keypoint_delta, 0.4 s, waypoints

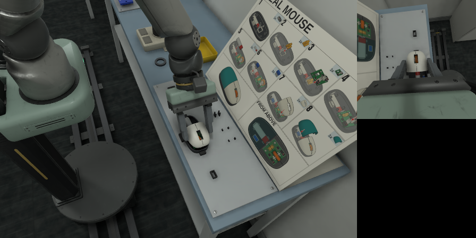R 52 514 342, 18 86 -48, -93 0 -36, 56. Camera 558, 1 80 59, 100 -1 0

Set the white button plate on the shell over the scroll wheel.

R500514499495500499504500502
